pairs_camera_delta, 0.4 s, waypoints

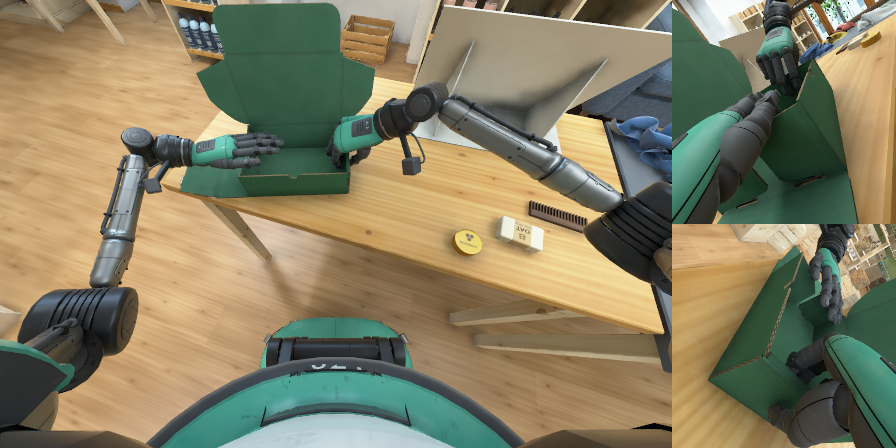R 23 -148 536, -10 19 98, -99 -4 -9, 5, tips 15 36 123, 24 55 124, 5 56 123, -10 45 58, -22 42 51. L -200 -123 559, 55 33 77, -81 44 39, 28, tips 50 -105 74, 27 -143 97, 4 -153 102, -18 -144 98, -39 -122 86. Base. Head 0 50. Camera 457, 0 -44 -90

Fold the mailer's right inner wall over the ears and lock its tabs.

R: position x=+3 y=+5 z=+8 rotation rx=-1.0 ry=-0.2 rz=+0.5 grip=-5 thumb thumb_x=+5 thumb_y=+34 thumb_z=-17 index index_x=-3 index_y=-13 index_z=-6 middle middle_x=+0 middle_y=-11 middle_z=-6 ring ring_x=+0 ring_y=-1 ring_z=+0 little little_x=+0 little_y=+0 little_z=-1 | L: position x=+1 y=+3 z=+5 rotation rx=-1.1 ry=-0.1 rz=+0.1 grip=+1 thumb thumb_x=+1 thumb_y=+1 thumb_z=+0 index index_x=+0 index_y=+0 index_z=+0 middle middle_x=+0 middle_y=+0 middle_z=+0 ring ring_x=+0 ring_y=+0 ring_z=+0 little little_x=-1 little_y=-1 little_z=-4 | base forward=+0 left=+0 turn_left=+0.0 | head pan=+0.1 tilt=+0.0
